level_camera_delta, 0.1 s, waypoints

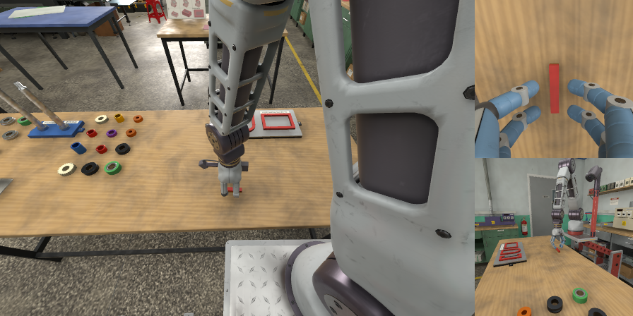R -20 525 277, 1 100 -1, 4 1 100, 34, tips 18 -25 147, 18 25 147, -18 25 147, -18 -26 147. Base. Head 0 53. Camera 566, 0 80 60, 100 0 0

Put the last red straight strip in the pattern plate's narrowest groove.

R500502500500500500501t500499500i500500500m500500500r500500500 B500500500 E499500
